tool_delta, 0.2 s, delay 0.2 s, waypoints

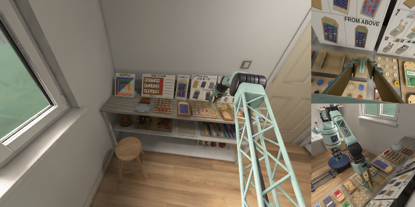R 627 758 1082, 6 90 43, 99 0 -14, 34. Base. Camera 821, 0 59 81, 100 0 0

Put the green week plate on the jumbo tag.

R494500510500500500500 B500501500
